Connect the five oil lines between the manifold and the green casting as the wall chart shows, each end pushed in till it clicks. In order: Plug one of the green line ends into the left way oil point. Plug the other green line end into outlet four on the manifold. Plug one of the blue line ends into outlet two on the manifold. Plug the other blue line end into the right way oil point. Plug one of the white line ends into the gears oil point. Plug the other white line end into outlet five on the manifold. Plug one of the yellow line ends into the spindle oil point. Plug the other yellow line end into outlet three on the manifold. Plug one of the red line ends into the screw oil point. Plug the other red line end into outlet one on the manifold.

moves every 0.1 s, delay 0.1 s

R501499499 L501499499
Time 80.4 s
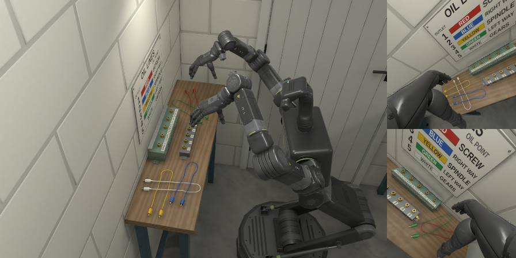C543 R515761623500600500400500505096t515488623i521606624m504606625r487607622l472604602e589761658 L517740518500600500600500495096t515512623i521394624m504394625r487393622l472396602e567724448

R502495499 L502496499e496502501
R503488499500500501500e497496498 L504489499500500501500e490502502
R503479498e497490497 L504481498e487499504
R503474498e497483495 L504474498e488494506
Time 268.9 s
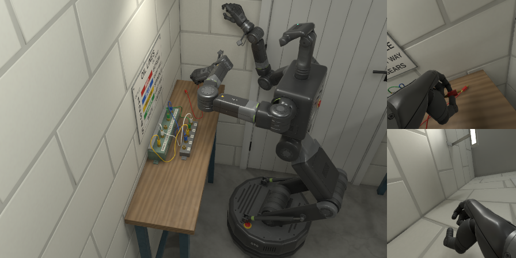C543 R541715710428502569477405478012t517528606i517566608m506544574r490540566l478540560e612808682 L510792653476595520595527484002t518465606i519442606m506455563r490457556l478458550e517751567

L505476452483522520500t502483490i502514492e488470461
L502478451483522520500t503482489i503515491e490470456
L499481452483522520500e493471453
L494483453483522520500t503481488i503517490
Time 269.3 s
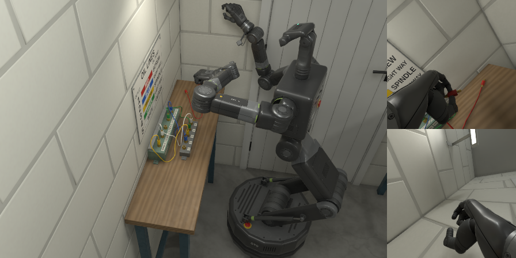C543 R541715710428502569477405478012t517528606i517566608m506544574r490540566l478540560e612808682 L510784635456589510576543452001t519465605i519442606m506455563r490457556l478458551e513738549

L490485454483521520500t502483490i503515492
L485486454483522520500t501487493i502512494m500500499r500499499l500500499
L481488455484522520500t500491496i501508497e509488431
L478490454484522520500e516492426
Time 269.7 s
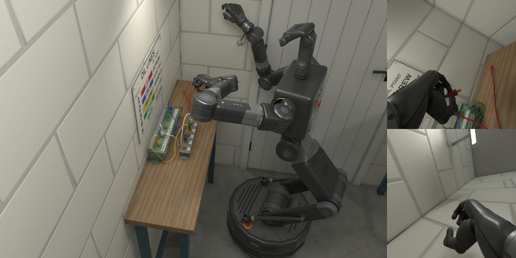C543 R541715710428502569477405478012t517528606i517566608m506544574r490540566l478540560e612808682 L501778613431572508537544418002t518465606i518442607m506455562r490456556l478458550e514731522

L475492455483521520500t501489495i502509496
L473493456483521520500t502487493i502511494
L470496456484522520500t502485491i503513492l501500501
L464501456485521519500t502483490i503515491m500500501e537526435
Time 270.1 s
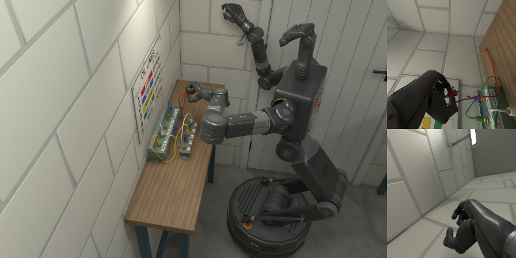C543 R541715709428502569477405478012t517528606i517566608m506544574r490540566l478540560e612808683 L490775597418555515503530405002t518465606i518442607m506455562r490456555l478458550e525735491

L457508458485520518500t503481489i504516491e533528451
L453515464487517515500t503481488i504517490
L455521471490514512500
L466528481494510508500t502483490i503516491
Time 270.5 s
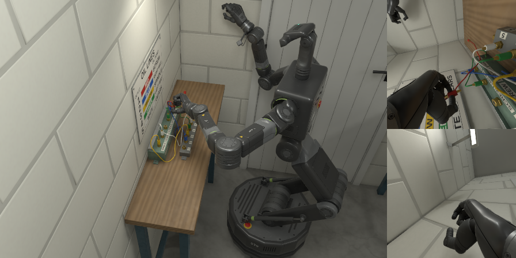C543 R541715709428502569477405478012t517528606i517566608m506544574r490540566l478540560e612808682 L471780582413540528474510404001t518464606i518442607m506455563r490456556l478458551e535743476

L479532489496506505500t501487493i502512494m500500499l500500499
L492529495t501492496i502508497r500500499
L499522499
L501513500t501491495
